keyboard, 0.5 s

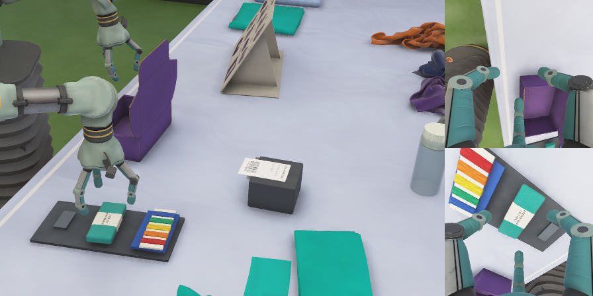R -235 762 1066, 1 100 0, -99 1 12, 99, tips 0 -57 147, 50 29 147, -50 29 146. L -283 730 1670, 18 98 1, 95 -17 25, 70, tips 0 43 145, 37 -22 146, -37 -21 145. Base. Camera 1656, 1 51 86, 100 -3 0

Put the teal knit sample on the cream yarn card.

R> a1 f2 x1 L> x1
